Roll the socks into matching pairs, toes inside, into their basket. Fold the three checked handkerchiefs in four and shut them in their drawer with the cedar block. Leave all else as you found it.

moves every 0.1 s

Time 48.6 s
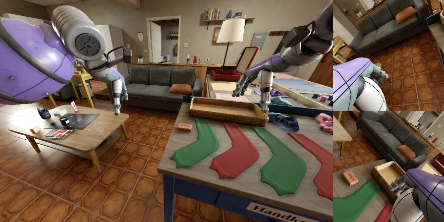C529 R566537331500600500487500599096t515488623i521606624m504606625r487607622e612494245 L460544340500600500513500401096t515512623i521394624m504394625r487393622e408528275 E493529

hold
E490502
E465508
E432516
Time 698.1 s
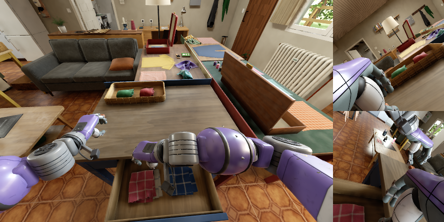C545 R482609289492600504409491541030t515525624i524569626m506570625r490540566e582578282 L430601324496587550508550414026t515474624i521432625m504432625r487432622e379557227 E495545

R504495501
R500500500500500500500
hold
hold
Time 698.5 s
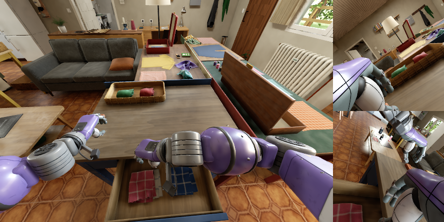C545 R483608289492600504410491543030t515525624i524569626m506570625r490540566e583578282 L430601324496587550508550414026t515474624i521432625m504432625r487432622e379557227 E495545

L492502508498500500500t500503500i500497500m500497500r500497500
L483503516495500500500t500509500i500492500m500491500r500491500
L479504520494500500500t500514500i500486500m500486500r500487500
L479503519494500500500t500517500i500483500m500483500r500485500
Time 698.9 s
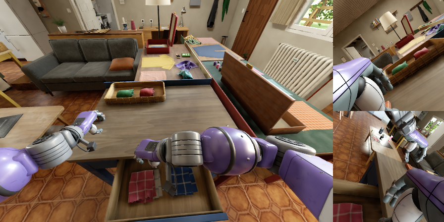C545 R483608289492600504410491543030t515525624i524569626m506570625r490540566e582578282 L425602328496589546508546411036t515479624i521427625m504427625r487427622e379556229 E495545

L480503519495500499500t500518500i500482500m500483500r500483500
L480503519495500499500t500515500i500486500m500486500r500485500
L480504519494500500500e501496512
L479504520494500500500
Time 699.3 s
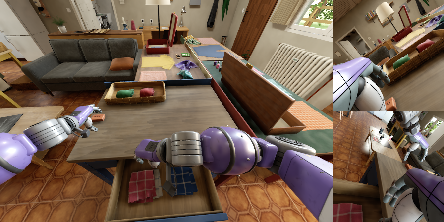C545 R483608289492600504410491543030t515525624i524569626m506570625r490540566e582578282 L415604337497593537508537407079t515500624i521406626m504406625r487406622e379555233 E495545

L478506521495500499500
L478510521495500499500
L477511523494500500500
L477511523494500500500
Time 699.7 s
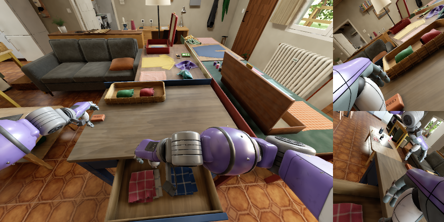C545 R483608289492600504410491543030t515525624i524569626m506570625r490540566e582578282 L406608346498596528508528404081t515501624i521405626m504405625r487405622e381556240 E495545

L477511522494499500500
L479510521495499500500
L488505513497500500500
hold
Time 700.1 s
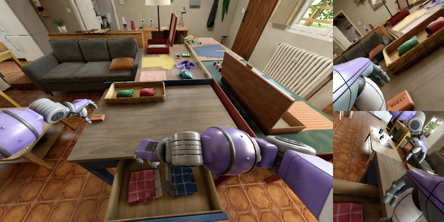C545 R483608289492600504410491543030t515525624i524569626m506570625r490540566e582578282 L398612354498598521508521403081t515501624i521405626m504405625r487405622e385557248 E495545

L499500500
hold
L499501501
L498506505497500499500
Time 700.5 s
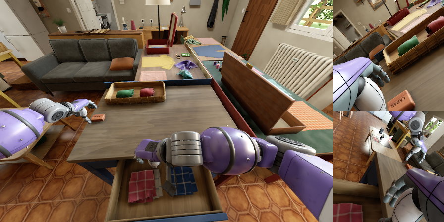C545 R483608289492600504410491543030t515525624i524569626m506570625r490540566e582578282 L397612354498598521509521403081t515501624i521405626m504405625r487405622e385557248 E495545

L497511510493500499500
R500500501 L497513514492500500500
L497513514492500500500
L496513513493500499500
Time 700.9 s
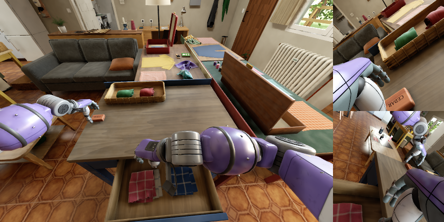C545 R483608289492600504410491543030t515525624i524569626m506570625r490540566e582578282 L396617358499599511509512401081t515501624i521405626m504405625r487405622e390559257 E495545

L496513512493500499500
L497512508495500500500
L499512504
L499512502499499501500
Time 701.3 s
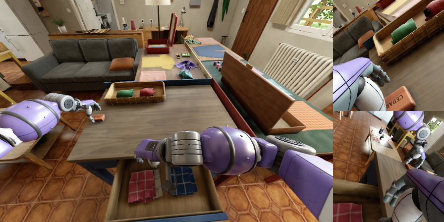C545 R483608289492600504410491543030t515525624i524569626m506570625r490540566e582578282 L395623362500600503509503400081t515501624i521405626m504405625r487405622e395560264 E495545

L500512502498500500500
L500511502
L500511502499500500500
L499507501
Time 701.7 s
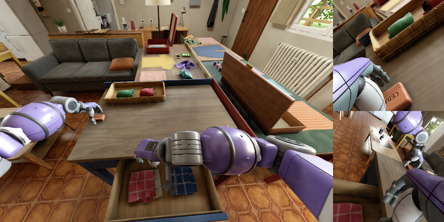C545 R483608289492600504410491543030t515525624i524569626m506570625r490540566e582578282 L395628363500600500509500400081t515501624i521405626m504405625r487405622e398562267 E495545

hold
hold
Lt500497500i500502500m500503500r500503500
Lt500495500i500504500m500505500r500505500
Li500504500
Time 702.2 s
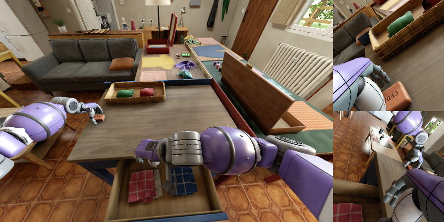C545 R483608289492600504410491543030t515525624i524569626m506570625r490540566e582578282 L395629363500600500509500400075t515498624i521408626m504409625r487408622e399563267 E495545

Lt500495500i500504500m500505500r500505500
Lt500495500i500504500m500505500r500505500
Lt500495500i500504500m500505500r500505500
Lt500495500i500504500m500505500r500505500
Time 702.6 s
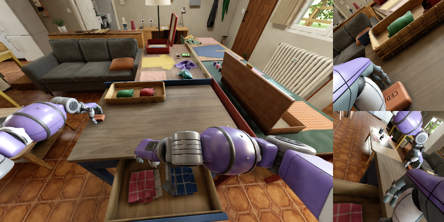C545 R483608289492600504410491543030t515525624i524569626m506570625r490540566e582578282 L395629363500600500509500400064t515493624i521413626m504414625r487414622e399563267 E495545

Lt500496500i500504500m500505500r500505500
Lt500496500i500504500m500505500r500505500
Lt500496500i500505500m500505500r500505500
Lt500496500i500505500m500505500r500505500
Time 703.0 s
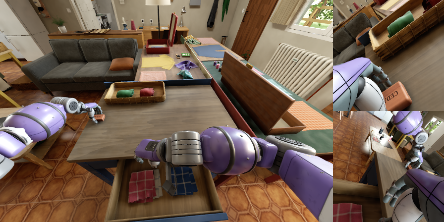C545 R483608289492600504410491543030t515525624i524569626m506570625r490540566e582578282 L394629363500600500509500400055t515489624i521417626m504420625r488419622e399563267 E495545

Lt500496500i500505500m500505500r500505500
Lt500496500i500505500m500505500r500505500
Lt500496500i500505500m500505500r500505500
Lt500496500i500505500m500505500r500505500
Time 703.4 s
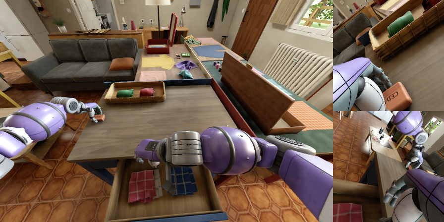C545 R483608289492600504410491543030t515525624i524569626m506570625r490540566e582578282 L394629363500600500509500400044t516484624i521424626m504426626r488426622e399563267 E495545

Lt500496500i500506500m500502500r500505500
Lt499501500i500506500m500500499r500505500
Lt500496499i500502499m500502499r500501500
Lt500486498i500506499m500504499r500502499
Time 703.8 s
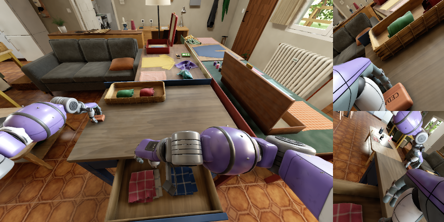C545 R483608289492600504410491543030t515525624i524569626m506570625r490540566e582578282 L394629363500600500509500400042t516485624i521428625m504428625r487429622e399562267 E495545

Lt501476496i499509498m500507499r500503499
Lt501475495i499512498
Lt501475494i499514497m500508498
Lm500509498
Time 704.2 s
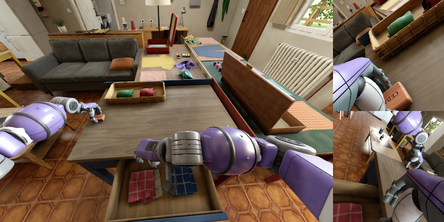C545 R483608289492600504410491543030t515525624i524569626m506570625r490540566e582578282 L395629363500600500509500400039t516482624i521427626m504428625r487429622e399563267 E495545

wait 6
Lt499476495i500514497
hold
hold
hold
